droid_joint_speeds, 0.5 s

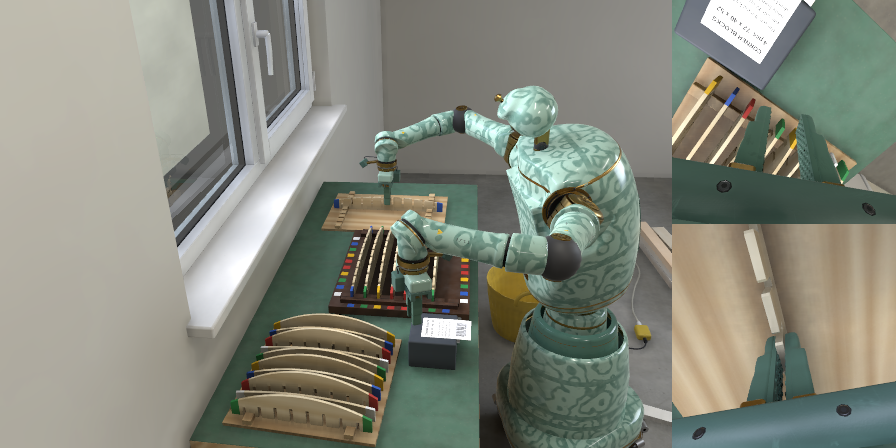R joints 117 69 -107 95 -117 97 7, 538 -427 45, 1 0 -100, -20 -98 0, 5. L joints 138 67 -113 91 141 -118 73, 534 438 165, -1 1 -100, -20 98 1, 25. Torso joints 164. Base. Camera 654 1621 1001, 3 -89 -45, -100 0 -6

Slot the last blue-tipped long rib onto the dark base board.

[0.17, 0.00, -0.05, 0.00, 0.01, 0.14, -0.07, 1.00, -0.01, 0.00, 0.00, 0.00, -0.01, 0.01, 0.00, 0.77, 0.002, 0.000, 0.000, 0.000]
